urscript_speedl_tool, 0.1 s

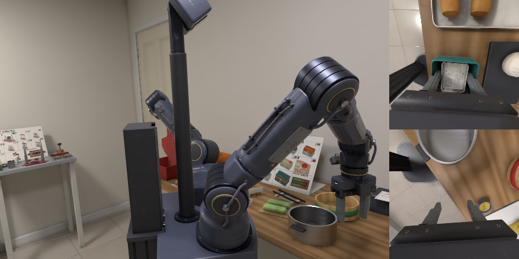R 439 399 741, 0 100 0, 98 0 19, 64. L 24 524 1320, 0 100 -1, 83 0 56, 64. Base. Camera 559, -1 16 99, 100 5 0

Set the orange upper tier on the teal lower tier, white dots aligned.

speedl(in_tool([0.000, 0.000, 0.000, 0.00, 0.00, 0.00]), a=5) # right
rq_move(107) # right
speedl(in_tool([-0.001, 0.003, -0.014, 0.00, 0.00, 0.00]), a=5) # left
rq_move(86) # left
set_base([0.000, 0.000, 0.00])
